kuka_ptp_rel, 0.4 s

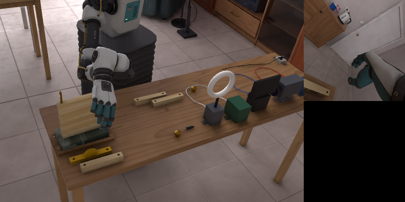R joints 55 33 85 0 -77 2, 629 -555 222, 19 -46 -87, 89 -30 35, 38, tips 15 21 124, 24 74 125, 6 74 125, -10 40 66, -21 39 60. Torso joints 209. Base. Camera 1279 -999 968, -54 55 -63, 67 74 8

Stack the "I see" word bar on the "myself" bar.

PTP_REL {A1 0.69, A2 -2.61, A3 -11.10, A4 1.10, A5 -2.23, A6 -5.63}
GRIP(37.8)
